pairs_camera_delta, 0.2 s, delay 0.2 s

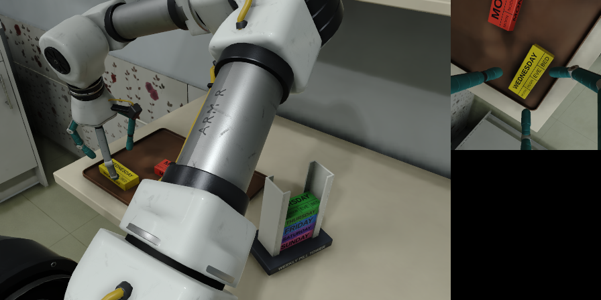R -251 19 790, -4 62 79, -67 57 -48, 79, tips 0 -46 200, 40 23 200, -39 23 200. Camera 1337, 4 -82 -57

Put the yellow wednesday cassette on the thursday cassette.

position x=-1 y=+24 z=+17 rotation rx=-9.2 ry=+3.3 rz=-4.1 grip=-9 thumb thumb_x=+0 thumb_y=+3 thumb_z=+0 index index_x=-5 index_y=-3 index_z=-1 middle middle_x=+5 middle_y=-3 middle_z=-1
